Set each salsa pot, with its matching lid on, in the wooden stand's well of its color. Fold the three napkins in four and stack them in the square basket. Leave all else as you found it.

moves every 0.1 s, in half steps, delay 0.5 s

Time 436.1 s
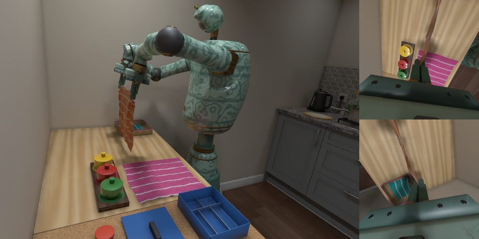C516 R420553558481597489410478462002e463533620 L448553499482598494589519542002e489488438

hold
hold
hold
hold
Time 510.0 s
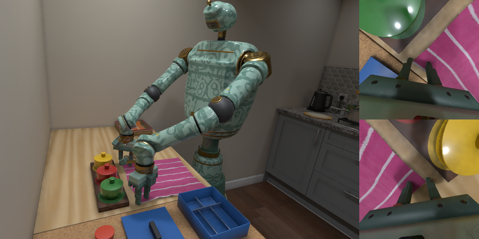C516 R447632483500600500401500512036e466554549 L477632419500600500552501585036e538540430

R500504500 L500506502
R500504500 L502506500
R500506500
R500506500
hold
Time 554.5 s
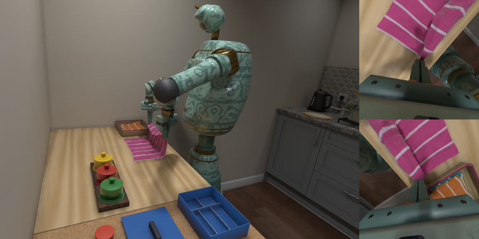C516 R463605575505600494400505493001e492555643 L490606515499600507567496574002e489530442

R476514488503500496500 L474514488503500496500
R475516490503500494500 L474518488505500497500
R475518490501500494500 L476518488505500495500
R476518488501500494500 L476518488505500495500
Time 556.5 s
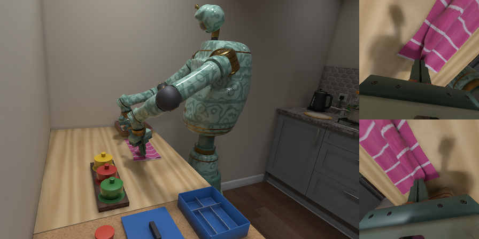C516 R439626564525597502403525494001e478556609 L464626503516597518565476572002e492538444

hold
R506490503500500502500 L506490501500500502500e497488493
R510480504499500504500 L512480504499500504500
R515470507497500506500 L515468507499500506500
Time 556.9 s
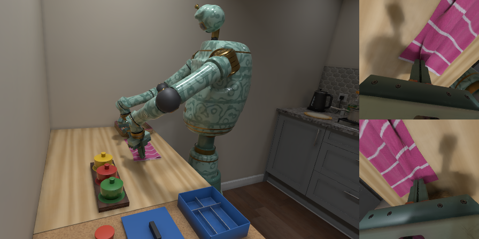C516 R438630564526597503404526494001e478556606 L463630503517597518565475572002e492539445

R519464509497500508500 L519464507497500506500
R521462510497500508500 L519460507497500506500
R521462510497500506500 L521460510497500506500
R521462510497500506500 L521462510497500506500
R521464510497500506500 L523464510495500505500
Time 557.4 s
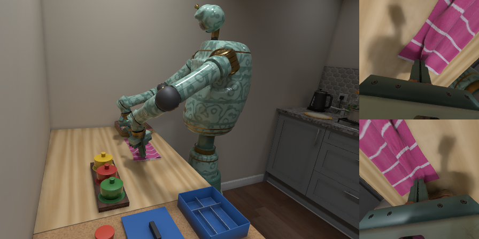C516 R439628565524597502403524494001e479556609 L464628503516597518565476572002e492537444

R525468510497500506500 L526466512495500505500
R528470513497500506500e518502537 L530470513495500505500
R530470513497500508500 L530470513495500505500
R532472513499500508500 L530470513495500507500
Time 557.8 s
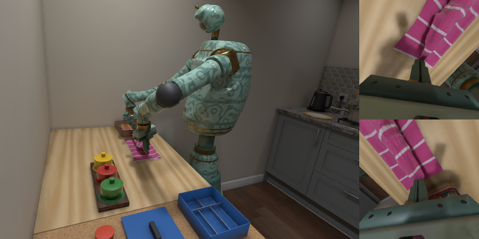C516 R442621566519598500402519493001e482557620 L468621505512598516566480572002e492533440

R530472515499500506500 L532472513495500507500
R530474515497500506500 L532472515497500506500
R534480516497500506500 L534480518497500506500
R536488516499502506500 L537490518
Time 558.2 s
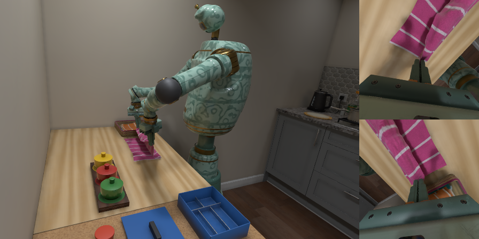C516 R448612569513599497401513493001e485557628 L474613508506599512567487573002e492529438

R536494518499502504500 L538494516497500504500
R534498516498500502500 L534496516497500504500
R526500512498500502500 L526498512498500502500
R517500509 L517500507
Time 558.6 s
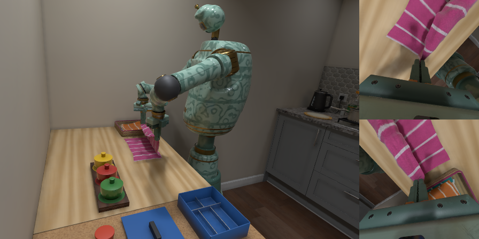C516 R455606572507600495400507493001e488556636 L481606511501600509567492574002e490527439

L510500504
hold
R502500500
hold
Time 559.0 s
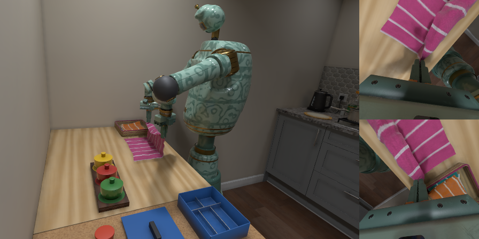C516 R462605576504600494400503493001e493555643 L489605515498600507567496574002e489529442

hold
hold
hold
R494504497 L494504497
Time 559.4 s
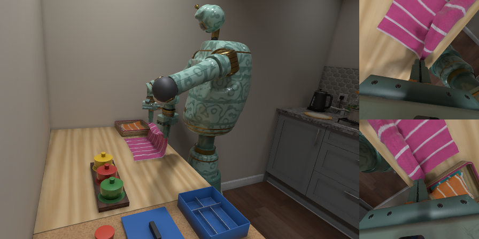C516 R465605577503600494400503493001e494555645 L491605516498600507567497574002e488530443

R491508494502500498500 L489510494500500498500
R487514492503498496500 L483516493503500496500
R483518491503498494500 L481518491503500496500
R479520490503500494500 L480520489503500496500
R479520490503500494500 L480522489503500494500
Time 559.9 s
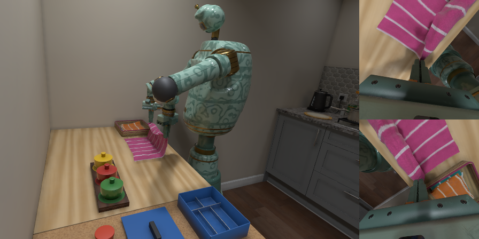C516 R465605577503600494400503493001e494555645 L491605516498600507567497574002e488530443

R481520491503500494500e494512473 L479522490503500494500
R481520491503500496500 L479520490503500494500
R481520491503500496500 L479520490503500494500
R479520490503500494500 L479520490503500494500
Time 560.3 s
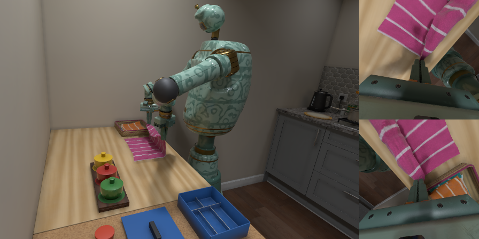C516 R462608575506600495400506492001e492556642 L488608514500600508567494574002e489530442

R479520490501500494500 L479520490503500494500
R479520490501500494500 L481520491503500496500
R481520491501500494500 L481520491505500497500
R481520491503500494500 L479520490505500495500
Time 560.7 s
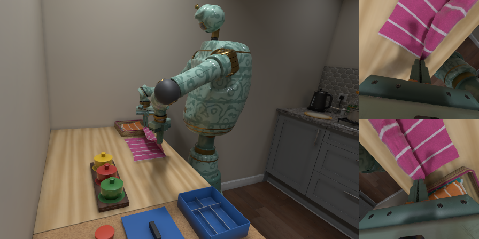C516 R457613573510599498401510493001e490558636 L483613512504599510567490574002e491531440

R479520490503500494500 L479520490505500495500
R479520490501500494500 L479522490503500494500
R479520490501500496500 L479522490503500496500
R479520490503500496500 L479520490503500496500
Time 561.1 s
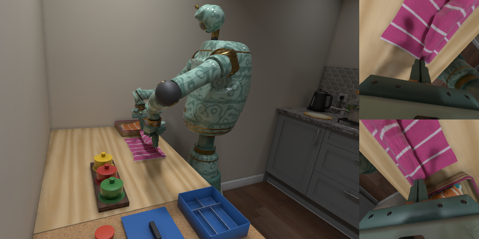C516 R453617571515599499401515493001e488559629 L478617510508599512567485573002e492533440

R479518490503500496500 L479518490503500496500
R480518489503500496500 L478518488503500496500
R477518490503500496500 L478518488503500496500
R477518490503500496500 L478518488503500496500
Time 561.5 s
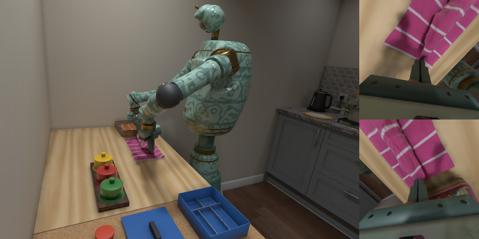C516 R448622569521598500402521493001e485559622 L474622508513598515566480573002e492535441

R476512488 L477514490503500496500
R478508488500500498500 L479508490
R483504491 L483504491500500498500
R491502494 L489504494
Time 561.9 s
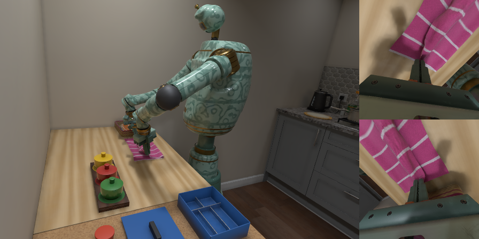C516 R444626567524597502403524493001e482558614 L469627505516597517565477572002e492537443

L494502497
hold
R500500500
hold
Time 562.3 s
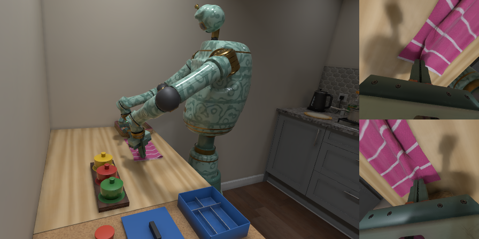C516 R438630564526596503404527493001e478556606 L464630503518596519565473571002e492538445

hold
R502494502498500498500 L504494503502502502500
R506490503494498497500 L508490503506502503500
R510488504491496494500 L510488504510504504500
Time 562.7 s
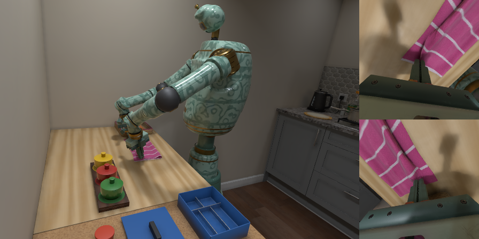C516 R437630563526596503404527493001e478555603 L462630502519596519564473571002e492539446

R511486506489496494500 L512486504511506506500
R511484506489496494500 L513484506511506506500
R511484506489494494500 L513484506511506506500
R513486506487494494500 L513484506513504506500
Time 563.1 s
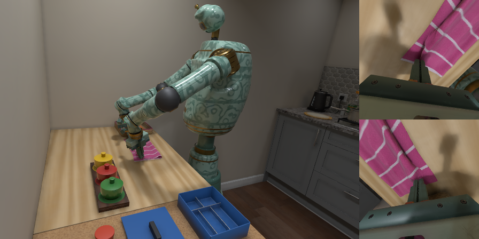C516 R437630563527596503404527493001e477555604 L462630502519596520565473571002e492539445

R515486507485494493500 L515486507513504508500
R513488506487496494500 L515488507513506508500
R513488506488496496500 L513486506511506508500
R509490506490496496500 L510490504507504505500
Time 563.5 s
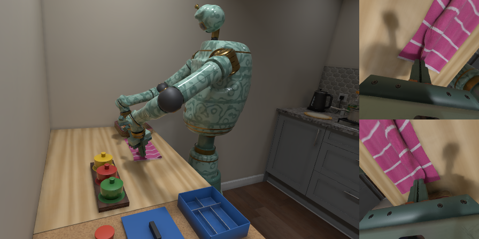C516 R439627564530595496405530488001e478556608 L465627503516595526569470566002e495538441

R506494503492498497500 L506494501506502503500
R504498501
hold
hold
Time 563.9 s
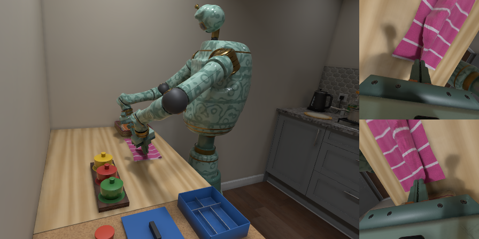C516 R442624566535593488407532481001e480557614 L468624505512593534573468561002e499538436

hold
hold
R500498500
R500498500500498500500
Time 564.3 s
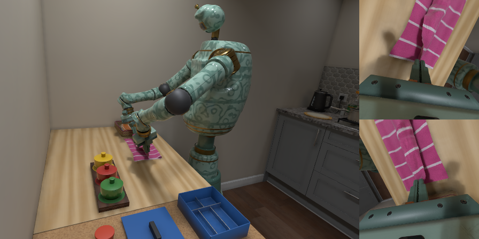C516 R443623566536592484408532477001e481557616 L469623505510592538575468558002e501538434

R500498502498498500500 L502500500502500500500
R500500502496500497500 L500500498504498503500
R500500502496500497500 L501500494506498503500
R498498502494500499500 L501498494506500503500
L501498496506500501500
R499500504498500498500 L501500496504500501500
R500500502498500498500
